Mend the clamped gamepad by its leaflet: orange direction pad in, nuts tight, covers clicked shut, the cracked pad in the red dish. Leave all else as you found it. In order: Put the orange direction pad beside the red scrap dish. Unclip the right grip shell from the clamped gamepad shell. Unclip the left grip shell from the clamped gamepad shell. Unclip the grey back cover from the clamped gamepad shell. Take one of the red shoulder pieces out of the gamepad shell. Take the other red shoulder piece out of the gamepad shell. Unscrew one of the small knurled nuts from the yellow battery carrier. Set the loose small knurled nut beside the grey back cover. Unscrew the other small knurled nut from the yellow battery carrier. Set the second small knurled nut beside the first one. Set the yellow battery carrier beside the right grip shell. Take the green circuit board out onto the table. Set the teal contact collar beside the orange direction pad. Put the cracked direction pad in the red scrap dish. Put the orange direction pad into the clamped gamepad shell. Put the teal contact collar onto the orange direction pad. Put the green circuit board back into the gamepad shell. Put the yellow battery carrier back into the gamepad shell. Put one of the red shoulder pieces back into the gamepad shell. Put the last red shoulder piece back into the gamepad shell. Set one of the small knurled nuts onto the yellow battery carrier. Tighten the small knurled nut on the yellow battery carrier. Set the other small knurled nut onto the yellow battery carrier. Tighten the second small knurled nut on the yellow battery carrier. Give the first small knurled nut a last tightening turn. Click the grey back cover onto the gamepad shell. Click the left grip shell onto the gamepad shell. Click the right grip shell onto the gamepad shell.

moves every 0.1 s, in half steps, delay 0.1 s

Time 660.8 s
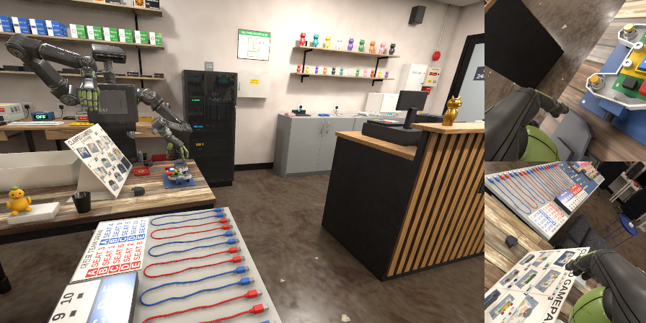C519 R322537531499600500542500409096t515488623i521606624m504606625r487607622l472604602e237471547 L407611571497600500400497505086t515504625i524405627m506402625r490460567l479461559e403580643

L506510549503452501500i500496498r500500499e554408492
L505512547503454501500t500494501i500494499m500504501e535432492
L503514535501464502500t500484502i500499500m500508501r500500497l500500498e516466497
L500512519501478502500t501476501i500505501m500512500r500500497e506488498
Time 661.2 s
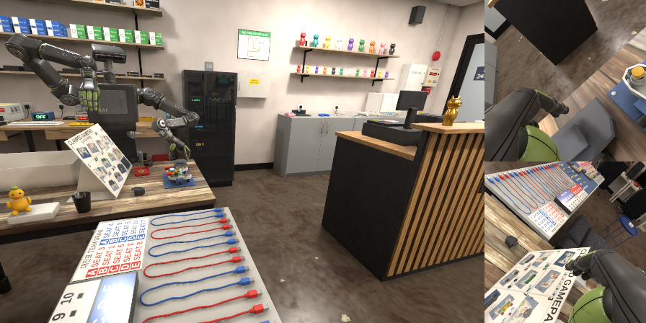C519 R322537531499600500542501409096t515488623i521606624m504606625r487607622l472604602e237471547 L408613580498600501404498471086t515503625i523404627m506402625r490460566l479461559e415561642

L499506509t500506499i500498499m500497500r500500501l500500501
Li501497498r500500502
Li500496498
Li500499499
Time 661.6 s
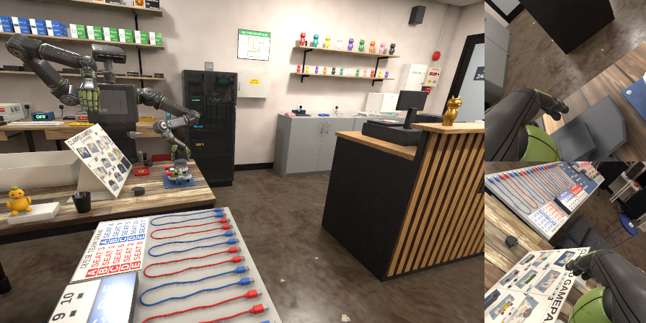C519 R322537531499600500542500409096t515488623i521606624m504606625r487607622l472604602e237471547 L409615583497600501407498462080t515498626i523403626m506405626r490460566l479461559e416560642

L498500501
L498508501
L498516501
L498518501
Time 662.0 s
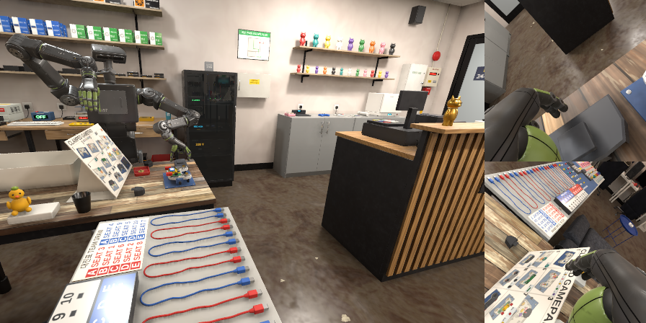C519 R322537531499600500542500409096t515488623i521606624m504606625r487607622l472604602e237471547 L409616583497600501407497462088t515504625i523402625m506402626r490460566l479461560e416560642

L498518501
L498518501
L498516501
L498508501
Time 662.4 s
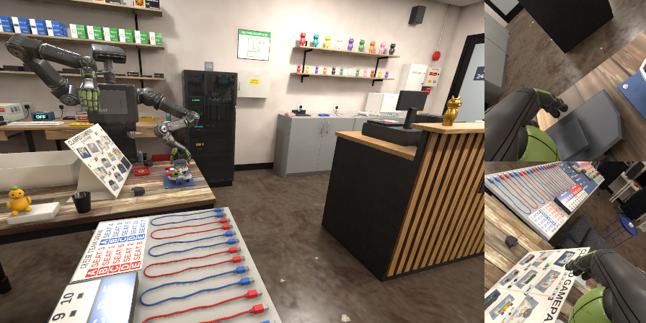C519 R322537531499600500542500409096t515488623i521606624m504606625r487607622l472604602e237471547 L409621583497600501407497462088t515504625i523402625m506402626r490460566l479461560e415562642

L498502501
hold
hold
Lt500496500i500505500m500504500
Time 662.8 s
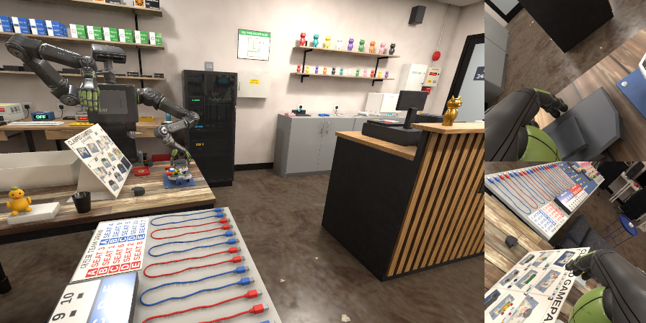C519 R322537531499600500542500409096t515488623i521606624m504606625r487607622l472604602e237471547 L409622583497600501407498462088t515504625i523402625m506402626r490460566l479461560e415562642

Lt500489500i500512500m500511500
Lt500489500i500512500m500511500
Lt500490500i500511500m500512500
Lt500501500i500499500m500500499
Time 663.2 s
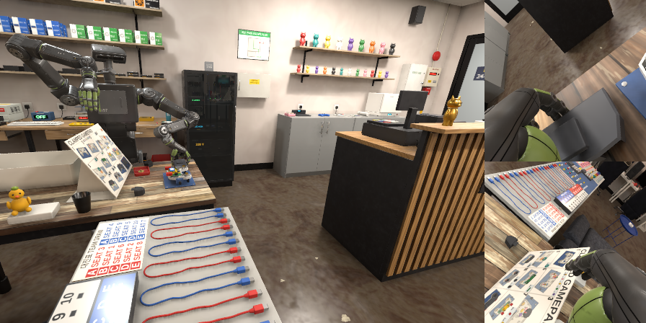C519 R322537531499600500542500409096t515488623i521606624m504606625r487607622l472604602e237471547 L409622583497600501407497462070t515496625i524412625m506412626r490460566l479461560e415562642

Lt501483500i500507500m500507499r500500499l500500499
Lt502461495i499516499m500516497r500500497l501500497
Lt504446486i498527497m500525494
Lm499525494r500500497
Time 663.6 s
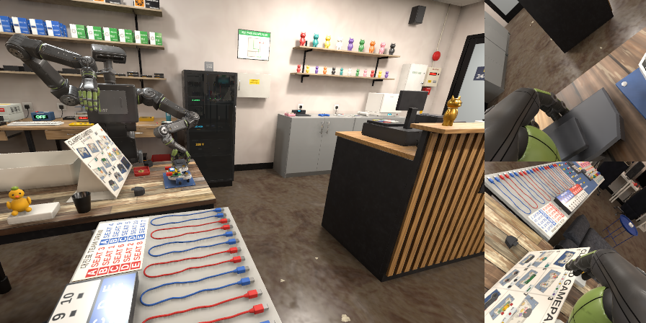C519 R322537531499600500542500409096t515488623i521606624m504606625r487607622l472604602e237471547 L409622583497600501407497462065t516492625i524413625m506413625r490460564l479461558e415562642

Lt504449484i498530495m499528493r500500497l501500497
hold
Lt503455487i498526496m500525494r500500497
Lt502463491i498521498m500521496r500500497l500500498
Lt501471495i499517499m500516497l500500498
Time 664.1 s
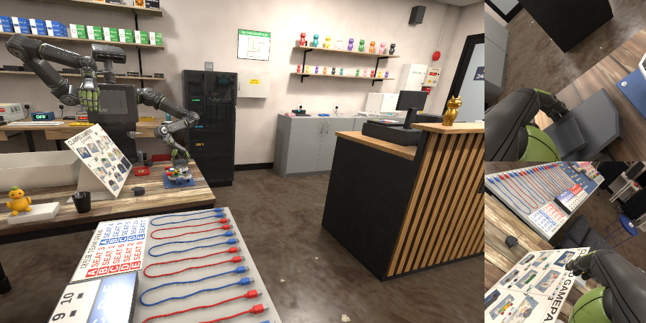C519 R322537531499600500542500409096t515488623i521606624m504606625r487607622l472604602e237471547 L409622583497600501407497462061t516490625i524414625m506414625r490460561l479461555e415562642

Lt500480497i499512499m500512498r500499497l500500498
L498496501t500488499i500508500m500507499r500499497l500499498
L497482499t500493500i500505500m500505500
L499464498t500487500i500507500m500507500r499499499
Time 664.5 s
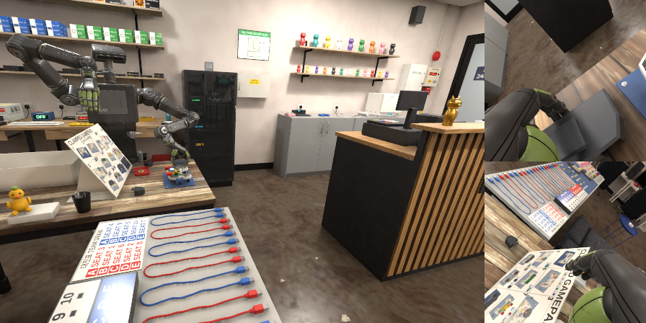C519 R322537531499600500542500409096t515488623i521606624m504606625r487607622l472604602e237471547 L409622583497600501407498462064t515493624i524414625m506414625r490460557l479460552e415562642

L499452492t501473497i499513499m499512498r499498500l500499500
L499446484t503455490i498521497m499521495e512468479
L500448470t505446484i498527496m499526493e515452463
L503454459l500499500e510456454
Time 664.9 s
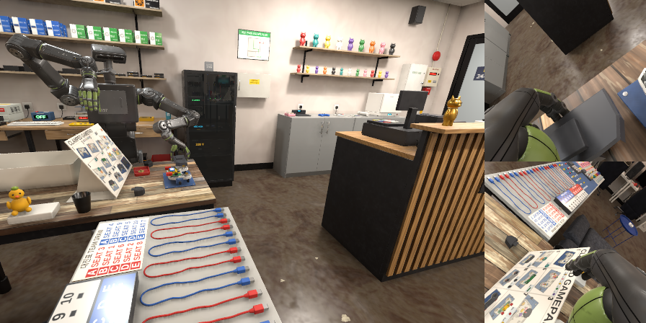C519 R322537531499600500542500409096t515488623i521606624m504606625r487607622l472604602e237471547 L409613581497600501407497462064t515493624i524415625m506414625r490458557l478459552e416559640

L502464444i498528495m500527493r500499499e501470447
L505470433t504455488i498525496m500524494l500499499e494478439
L505478420t503464492i498520497m499520495e488476426
L505486410499502498500t502472495i499516498m499515497r500499499e485462418
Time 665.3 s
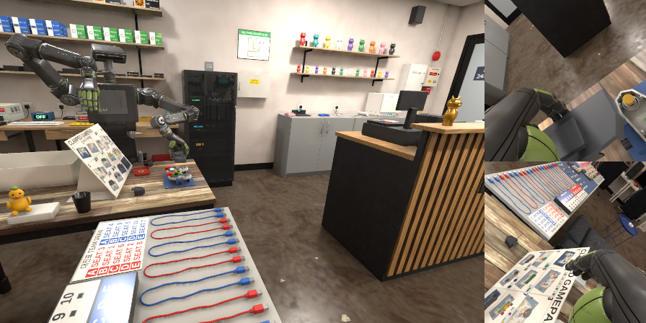C519 R322537531499600500542500409096t515488623i521606624m504606625r487607622l472604602e237471547 L410605569497600501407497462061t515491625i524415625m507415625r490457556l478458551e417551628

L508488400t501481498i499511499m499511498r500499499l500500499e476456409
L509488396499500498500t501487499i500508500m500507499e465468408
L508492398t501489500i500506500m500506500
L505496410l501500501
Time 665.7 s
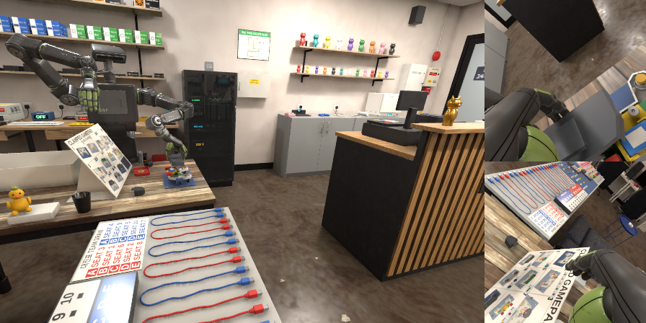C519 R322537531499600500542500409096t515488623i521606624m504606625r487607622l472604602e237471547 L413603548497600501407497463064t515494624i524415625m506415625r490456555l478458550e412543609

L503500434t501477498i499511499m500510498r500501502l501501502
L500508458t503460493i498519498m500518496
L500508481t505444483i498528495m499527492
Li498528495
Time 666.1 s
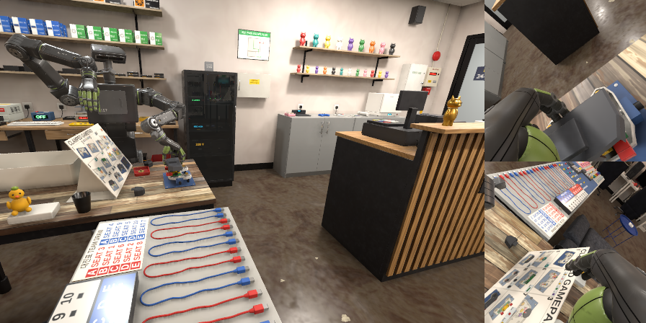C519 R322537531499600500542500409096t515488623i521606624m504606625r487607622l472604602e237471547 L414604532497600501407497463065t516495624i524415625m506415625r490457557l478459552e403544597

L499498503497500499500t505444483r500500499l500500499
L499498503t504446484i498527495m500526493
Lt503451487i498524496m500523494l500499499
Lt502459492i498520498m500519496r500499499
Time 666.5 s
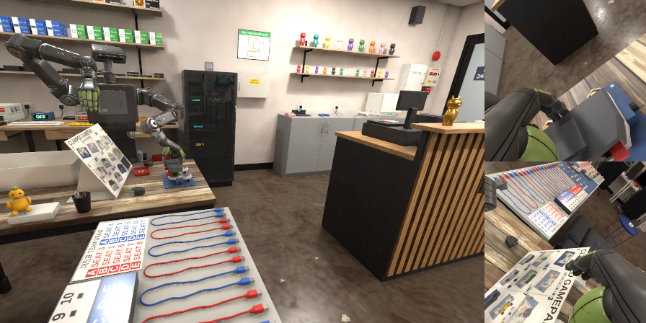C519 R322537531499600500542500409096t515488623i521606624m504606625r487607622l472604602e237471547 L414605531497600500407497463065t516494625i524415625m506415625r490457557l478459551e403544597

L501502502502500499500t502468495i499516499m500515497r500499498l500499499
L503504503504500501500t501477498i499511500m500511499
L503508503504500501500t500484499i500508500m500507499
L501508502t500482499i499509500m500508499r499500500
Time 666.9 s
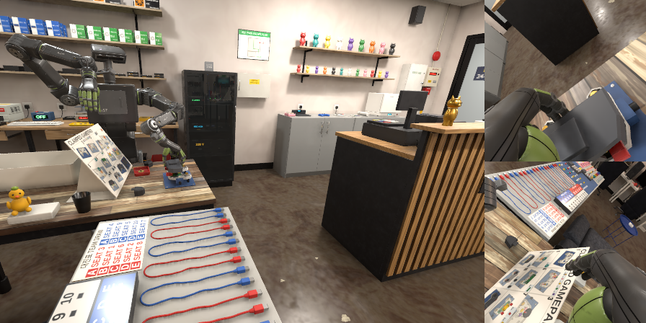C519 R322537531499600500542500409096t515488623i521606624m504606625r487607622l472604602e237471547 L414606532497600501407498462066t516495624i524414625m506414625r490456555l478458550e403544596

L499510503t501472497i499514499m500513498r500501501l501501501
L499510503t503457492i498522498m499521496r500501502l501501502
L498510501t505444484i498529495m499528492
L498510501t505444483
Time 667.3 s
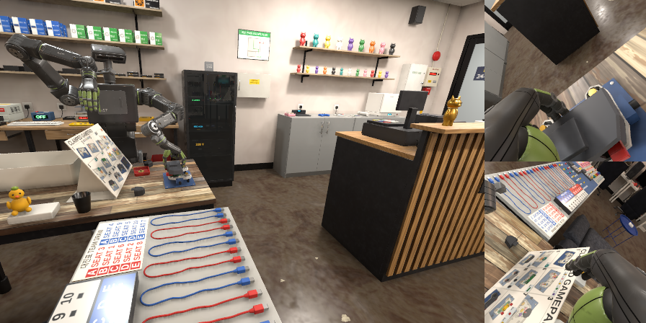C519 R322537531499600500542500409096t515488623i521606624m504606625r487607622l472604602e237471547 L415608532497600502407498462066t515495624i524414625m506414626r490457556l478458551e402546596

L498510501t505444483i498529495r500500499
L498508501t504446484l500500499
L499506503t504450487i498526496m500525494r500499499
L499504503t503458491i499522497m500521495l500499499
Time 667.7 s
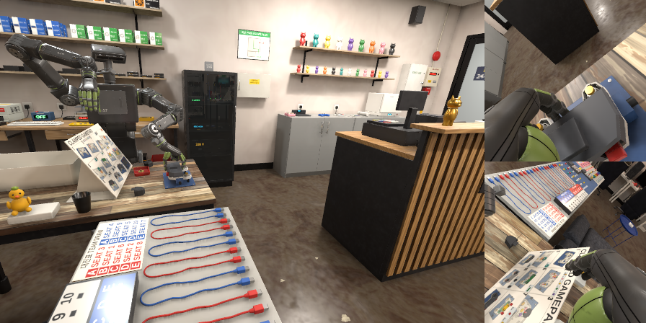C519 R322537531499600500542500409096t515488623i521606624m504606625r487607622l472604602e237471547 L415611532497600502407498462065t515494624i523414625m506414626r490457556l478459551e401547595

Lt502466495i499517499m500517497
Lt501475498i499513499m500512498r499500499
Lt501482499i499510500m500509499
Lt501482499i499509500
Lt501473497i499513499m500513498r500500501l501501501
L498502501t503457491i499521497m499521495r500501502
